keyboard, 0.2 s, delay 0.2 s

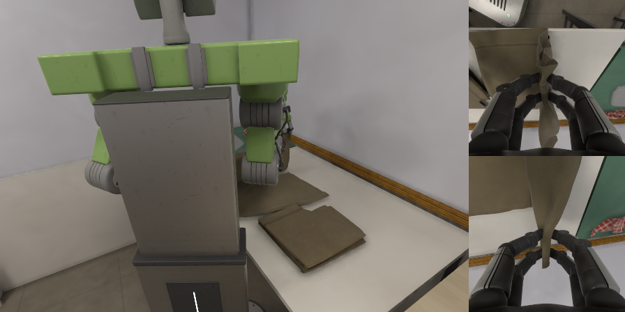R 219 447 1132, 20 92 32, -49 -19 85, 0, tips 19 -9 146, 18 7 147, -18 7 146, -18 -9 146. L -118 533 965, 31 93 21, -46 -5 89, 1, tips 19 3 147, 18 -14 147, -18 -9 147, -18 7 147. Base. Camera 684, -3 44 90, 100 6 0

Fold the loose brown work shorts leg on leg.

R> d8 f14 s15 j1 L> d5 f11 s8 i1 e1 j1 x1
